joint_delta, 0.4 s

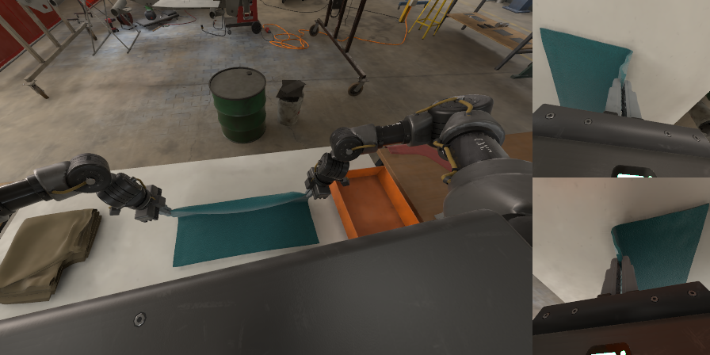R joints 75 45 -110 117 -57 -24 69, 406 -255 124, 8 14 -99, -99 7 -7, 5. L joints 70 52 -96 111 -65 -17 52, 437 300 142, 6 -14 -99, 100 -5 7, 4. Torso joints 916. Base. Head -12 58. Camera 118 -14 777, 52 -11 -85, -21 -98 0

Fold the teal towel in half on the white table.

R462520478580530375522495 L445554487605556387512496 B500500500 E501500
